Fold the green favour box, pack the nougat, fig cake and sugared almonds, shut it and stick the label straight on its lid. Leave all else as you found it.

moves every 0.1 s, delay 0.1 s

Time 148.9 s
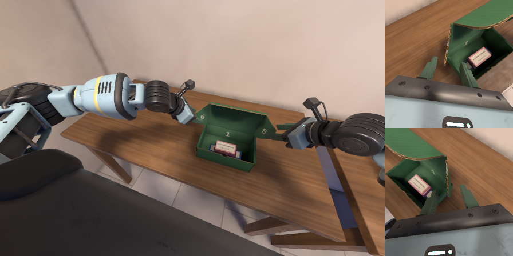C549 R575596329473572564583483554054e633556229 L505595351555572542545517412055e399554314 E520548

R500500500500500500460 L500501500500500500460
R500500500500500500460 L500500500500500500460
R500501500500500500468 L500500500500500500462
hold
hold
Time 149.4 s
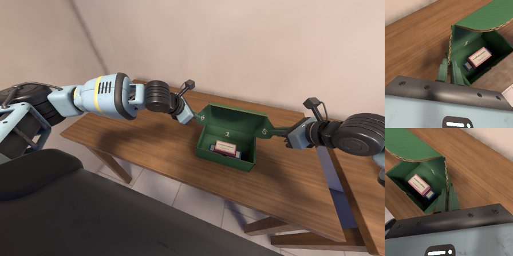C549 R576596329473572564583483553002e633557229 L505595352555572542545517412004e399554314 E520548

hold
hold
R496499500500503500500 L503501497500498499500e504497502
R494500499500510502500 L505502495499491498500e508500504
R491502498499517504500 L507501494499485497500e514506506
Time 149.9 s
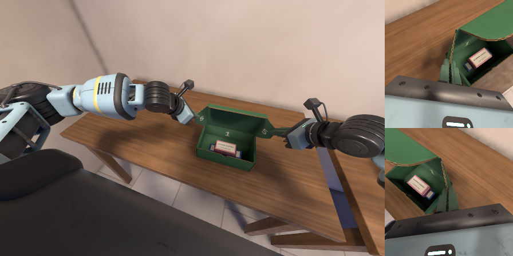C549 R575596328477571567587484547002e633557229 L505595351553571546552515416003e400554314 E520548

R489502497499521505500 L509501493499481497500
R488502498500523505500 L509502493498478496500
R488501500500524506500e488508521 L509502494498477495500
R487501500501524506500e486508524 L509503494500478495500
R487503499503524505500 L508504492503478494500
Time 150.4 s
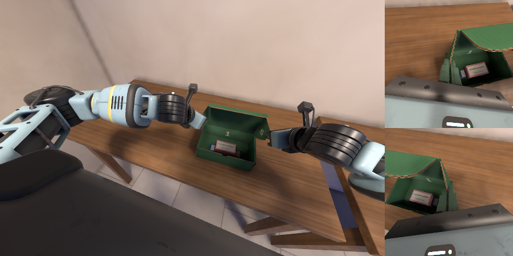C549 R570596327502569572600493504002e628562238 L509596348536570562582507444002e413559319 E520548

R487506497506523505500 L507507490506478492500
R488507495508522504500 L507509490508479491500
R488509494512520503500 L505511489510482490500e527522499
R489512493515518502500 L503514488513485489500e523523496
R491515491519514500500 L500517488516489489500e517526493
